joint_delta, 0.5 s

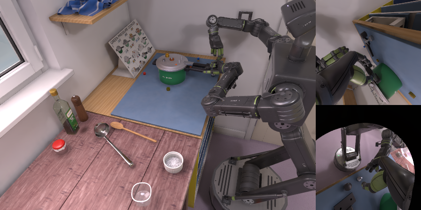R joints 76 71 -67 86 122 -108 -100, 378 -388 150, 0 1 -100, -54 84 0, 40, tips 15 19 124, 24 74 125, 6 75 125, -10 40 66, -21 39 60. L joints 62 -13 -90 95 0 -74 -19, 419 -254 114, 95 2 -30, 7 96 27, 24, tips 15 -27 124, 24 -65 125, 5 -67 126, -10 -43 56, -22 -42 51. Torso joints 446. Base. Camera 230 899 877, 32 -67 -67, -93 -37 -7

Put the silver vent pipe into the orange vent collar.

R432478469522469595480501t500500500i500500501m500500500r500500500l501500500 L500500501501500499500485t499493498i499502500m501508497r500500500l500500500 B500500500
